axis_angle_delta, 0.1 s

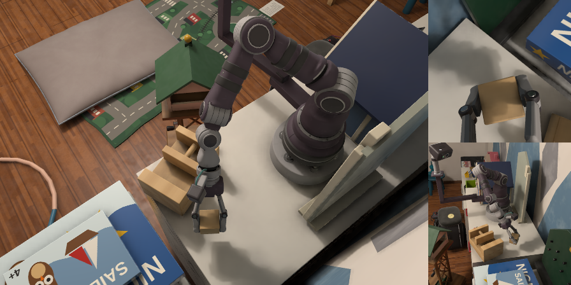R 306 23 845, 36 51 -78, 82 -57 0, 39. Camera 415 181 1520, -29 -39 -87, -81 59 1

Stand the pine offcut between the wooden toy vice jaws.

position: 0.0 -2.4 4.9; rotation: 0.00 0.00 -1.00 8.5; gripper: 3.3
